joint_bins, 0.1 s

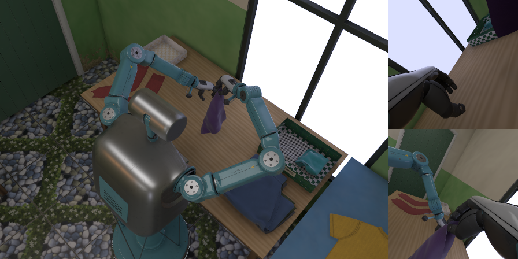R joints 127 37 -91 98 125 -44 1, 499 2 374, -5 41 -91, 46 82 34, 0, tips 14 44 122, 21 55 124, 5 53 124. L joints -53 146 39 97 54 -14 68, 624 158 102, 15 -9 -98, -85 50 -18, 40, tips 15 -19 124, 21 -74 126, 4 -74 125. Torso joints 222. Base. Camera -347 -609 1538, 43 38 -82, 69 -72 3

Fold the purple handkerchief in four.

122 125 135 123 135 120 113 0 128 128 128 128 128 128 128 128 128 128 128 128 128 128 128 128 106 128 128 128 128 128 128 128 128 128 128 128 128 128
